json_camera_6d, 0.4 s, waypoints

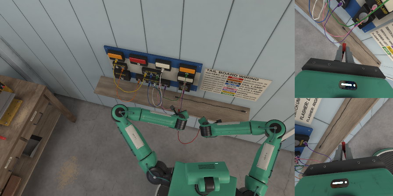R 413 168 1598, 24 -15 96, 60 80 -3, 11. L 223 98 1574, 11 -26 96, 91 -36 -20, 11. Base. Camera 1713, -8 -44 -89
{"right": {"position": [0.413, 0.168, 1.598], "rotation": [0.761, -0.586, -0.278, 0.604, 0.797, -0.028], "gripper": 0.011}, "left": {"position": [0.223, 0.098, 1.574], "rotation": [-0.401, -0.896, -0.192, 0.909, -0.364, -0.202], "gripper": 0.011}, "base": [0.000, 0.000, 0.000]}

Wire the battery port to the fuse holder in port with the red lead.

{"right": {"position": [0.254, 0.161, 1.602], "rotation": [0.694, -0.709, -0.127, 0.720, 0.679, 0.142], "gripper": 0.000}, "left": {"position": [0.158, 0.068, 1.544], "rotation": [-0.239, -0.955, -0.176, 0.908, -0.156, -0.390], "gripper": 0.000}, "base": [0.000, 0.000, 0.000]}
